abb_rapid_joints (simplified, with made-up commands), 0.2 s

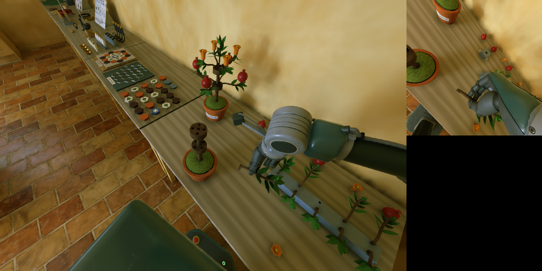R joints 95 29 -96 126 79 -87 99, 368 21 1076, -41 1 -91, 91 -1 -41, 3, tips 15 37 124, 23 56 125, 6 55 125, -10 42 56, -22 42 50. Torso joints 799. Base. Camera 116 39 1513, 50 34 -79, 56 -83 0
MoveAbsJ [95.3,28.7,-95.7,125.8,79.0,-86.5,98.6], v10, fine, tool0;
g_MoveTo 3.2;
Set_thumb [15.2,36.9,123.9];
Set_index [23.2,55.7,125.1];
Set_middle [5.8,54.5,125.2];
Set_ring [-10.4,42.0,56.3];
Set_little [-22.0,42.0,50.5];
Set_torso [799.4];
Set_base [0.0,0.0,0.0];

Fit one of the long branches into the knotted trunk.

MoveAbsJ [97.0,18.7,-92.6,124.0,84.2,-92.2,117.5], v300, fine, tool0;
g_MoveTo 0.5;
Set_thumb [16.5,49.5,119.5];
Set_index [22.2,50.0,123.2];
Set_middle [5.5,48.5,122.1];
Set_ring [-10.1,41.9,56.6];
Set_little [-21.5,41.6,50.7];
